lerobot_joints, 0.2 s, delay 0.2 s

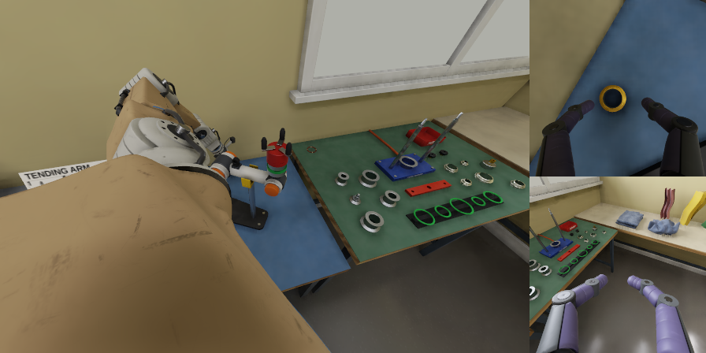R joints 98 67 -70 118 -66 -23 -144, 528 -339 451, 84 15 -51, 17 -98 0, 29, tips 0 -23 146, 0 23 147. L joints 46 91 -106 73 -4 13 -168, 246 707 58, 41 10 -90, 26 -97 1, 70, tips 0 44 146, 0 -43 147. Torso joints 549. Base. Head 60 47. Camera 57 71 666, 34 59 -73, 87 -50 0
{"right_j1.pos": 98.5, "right_j2.pos": 67.1, "right_j3.pos": -70.4, "right_j4.pos": 118.4, "right_j5.pos": -66.0, "right_j6.pos": -22.6, "right_j7.pos": -144.5, "right_grip.pos": 23, "right_thumb_x.pos": 0.0, "right_thumb_y.pos": -23.3, "right_thumb_z.pos": 146.2, "right_index_x.pos": 0.0, "right_index_y.pos": 22.5, "right_index_z.pos": 146.9, "left_j1.pos": 45.6, "left_j2.pos": 91.3, "left_j3.pos": -105.8, "left_j4.pos": 72.9, "left_j5.pos": -4.5, "left_j6.pos": 12.6, "left_j7.pos": -167.9, "left_grip.pos": 55, "left_thumb_x.pos": 0.0, "left_thumb_y.pos": 43.6, "left_thumb_z.pos": 146.3, "left_index_x.pos": 0.0, "left_index_y.pos": -42.9, "left_index_z.pos": 146.5, "t1.pos": 549.2, "forward.pos": 0.0, "left.pos": 0.0, "turn_left.pos": 0.0, "pan.pos": 60.0, "tilt.pos": 46.9}

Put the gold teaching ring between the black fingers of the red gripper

{"right_j1.pos": 98.5, "right_j2.pos": 67.2, "right_j3.pos": -70.4, "right_j4.pos": 118.4, "right_j5.pos": -66.0, "right_j6.pos": -22.6, "right_j7.pos": -144.4, "right_grip.pos": 23, "right_thumb_x.pos": 0.0, "right_thumb_y.pos": -23.3, "right_thumb_z.pos": 146.2, "right_index_x.pos": 0.0, "right_index_y.pos": 22.6, "right_index_z.pos": 146.9, "left_j1.pos": 43.9, "left_j2.pos": 88.9, "left_j3.pos": -107.1, "left_j4.pos": 69.2, "left_j5.pos": -2.1, "left_j6.pos": 13.4, "left_j7.pos": -166.7, "left_grip.pos": 56, "left_thumb_x.pos": 0.0, "left_thumb_y.pos": 43.1, "left_thumb_z.pos": 146.3, "left_index_x.pos": 0.0, "left_index_y.pos": -43.2, "left_index_z.pos": 146.5, "t1.pos": 549.3, "forward.pos": 0.0, "left.pos": 0.0, "turn_left.pos": 0.0, "pan.pos": 60.0, "tilt.pos": 46.9}
